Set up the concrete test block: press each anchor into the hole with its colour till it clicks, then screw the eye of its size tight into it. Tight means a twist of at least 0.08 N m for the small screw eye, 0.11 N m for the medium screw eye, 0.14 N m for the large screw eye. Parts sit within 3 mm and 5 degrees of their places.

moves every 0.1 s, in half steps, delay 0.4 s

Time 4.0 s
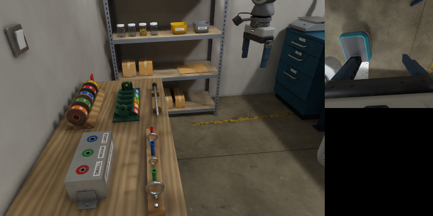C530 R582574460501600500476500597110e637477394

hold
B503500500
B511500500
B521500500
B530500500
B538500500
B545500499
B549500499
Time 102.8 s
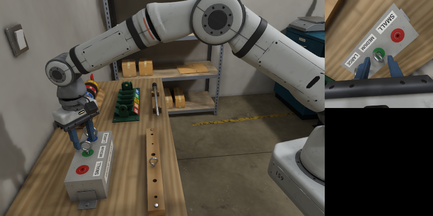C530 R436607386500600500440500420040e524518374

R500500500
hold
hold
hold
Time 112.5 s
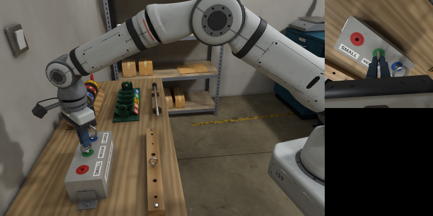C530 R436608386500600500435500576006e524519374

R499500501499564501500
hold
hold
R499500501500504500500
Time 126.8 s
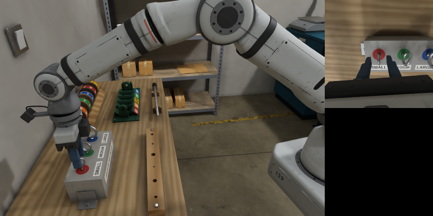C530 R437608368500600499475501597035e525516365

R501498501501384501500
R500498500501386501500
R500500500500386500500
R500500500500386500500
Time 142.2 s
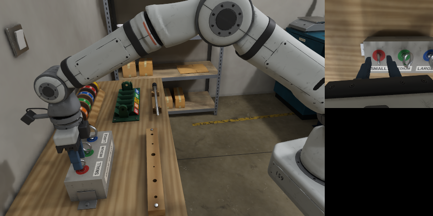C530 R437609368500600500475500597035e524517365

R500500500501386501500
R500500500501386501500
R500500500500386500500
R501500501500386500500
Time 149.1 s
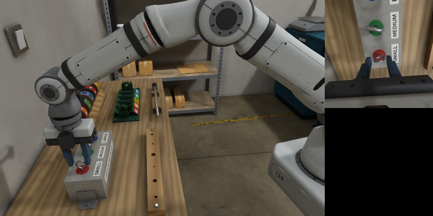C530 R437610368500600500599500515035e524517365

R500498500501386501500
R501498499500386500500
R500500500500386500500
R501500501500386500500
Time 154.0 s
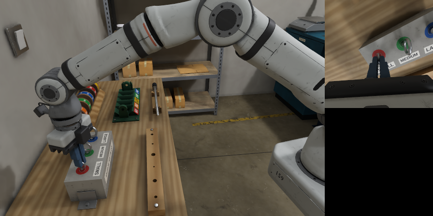C530 R438610368501600500532500595004e524517365

R499500501
hold
hold
R500498500
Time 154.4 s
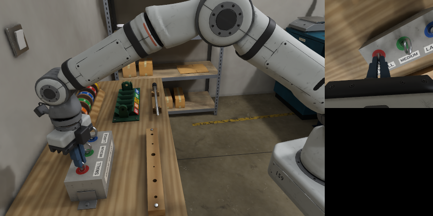C530 R438610368500600500533500594005e524517365

R500484500
R501468499
R506440500
R510414501500500500539
R524402504
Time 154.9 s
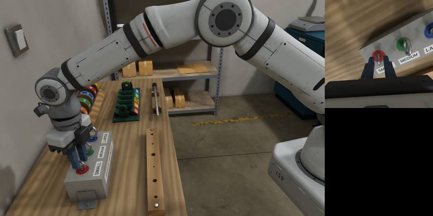C530 R437610368500600500533500595021e524517365

R541408503
R547432503
R537456502
R521480501
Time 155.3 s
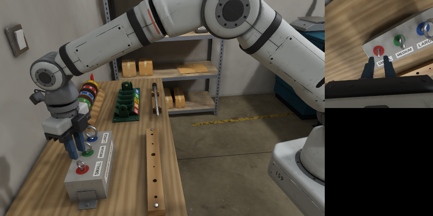C530 R438599368500600500533500595023e528512365

hold
hold
hold
hold
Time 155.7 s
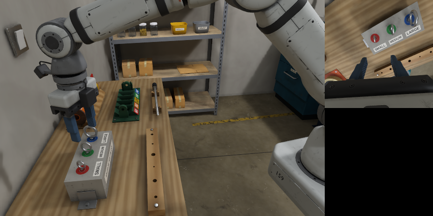C530 R446583369500600500533500595060e537502365

hold
hold
hold
hold
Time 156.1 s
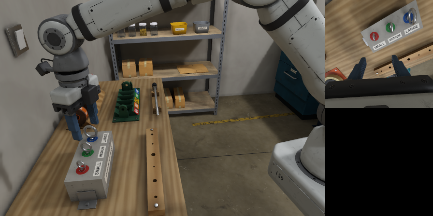C530 R447583369500600500533500595060e538501365

hold
hold
hold
hold
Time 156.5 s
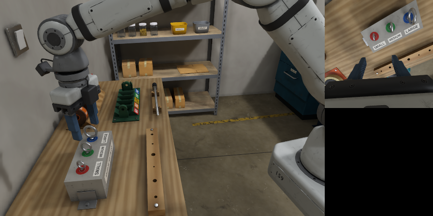C530 R447583369500600500533500595060e538501365

done
